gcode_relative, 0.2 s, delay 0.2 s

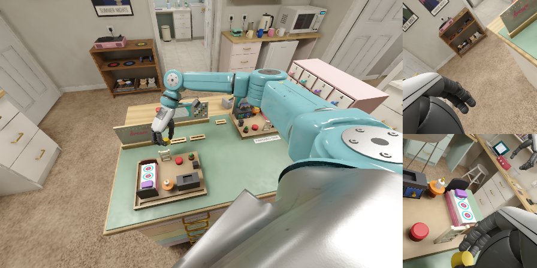R 493 -203 97, 0 0 -100, -17 99 0, 20, tips 15 28 124, 24 61 125, 7 64 125. L 418 299 196, 0 -1 -100, -94 35 -1, 60, tips 15 -9 125, 24 -84 125, 7 -84 125. Base. Head -42 47. Camera 123 -54 534, 51 -46 -73, -67 -74 0

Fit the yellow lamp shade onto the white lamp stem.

T1 G91 G1 X-32.0 Y21.4 Z12.5 A0.1 B0.2 C7.9 S4.6
T1 M100 (thumb) 0.4 1.5 -0.3
T1 M100 (middle) -0.7 -1.5 -0.8
T2 G91 G1 X0.0 Y0.0 Z0.0 A0.0 B0.0 C0.0 S59.5
